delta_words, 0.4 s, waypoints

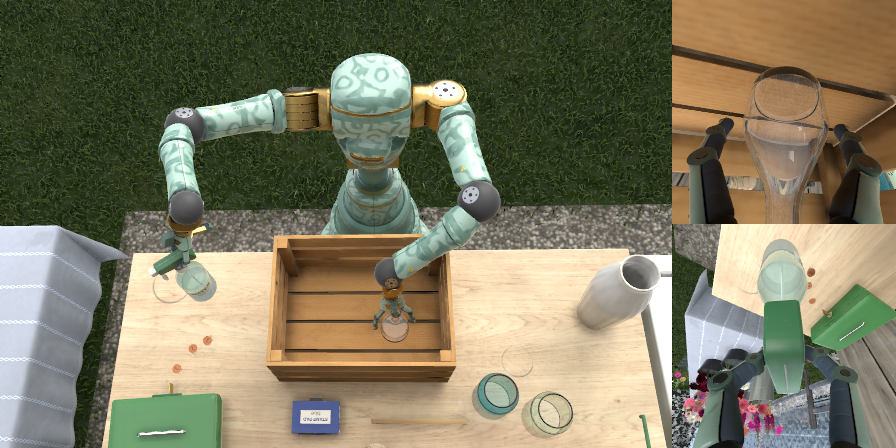R -417 1194 472, -35 91 -23, 56 1 -83, 18, tips 0 -14 96, 0 15 96. L 43 1447 389, 6 91 -42, 99 0 15, 80, tips 0 46 96, 0 -45 97. Camera 2382, -6 91 41, 100 7 0

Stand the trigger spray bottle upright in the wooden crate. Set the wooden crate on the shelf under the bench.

R right 1 tipaway 0 close 15t500522487i500467478 L left 2 up 24 away 10 tipaway 0 open 1t500500500i500500500
